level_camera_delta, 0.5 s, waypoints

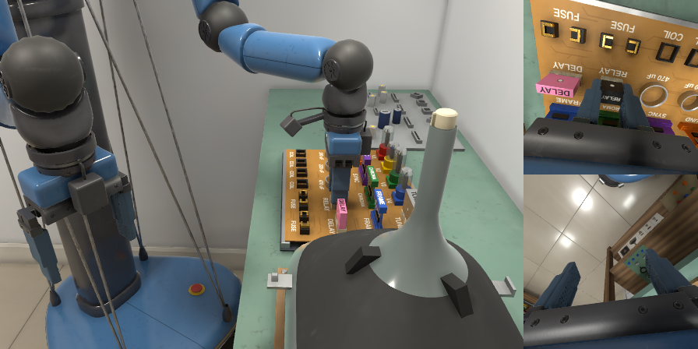R -221 360 438, 0 100 0, 66 0 75, 94. L 127 424 665, 0 100 0, 5 0 100, 29. Base. Camera 1221, -1 51 86, 100 2 0

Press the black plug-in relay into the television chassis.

R499499500 L500498500501501500510 B499500500
